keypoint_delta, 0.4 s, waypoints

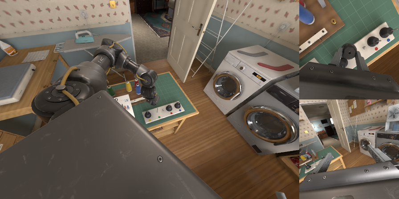R 482 444 -82, 26 7 96, 97 0 -26, 110. L 28 636 446, 17 93 32, 88 0 -47, 40. Base. Head 43 54. Camera 1578, 0 81 59, 100 0 0

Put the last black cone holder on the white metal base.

R499500500 L532518465491500502517500494 B499500500 E499500
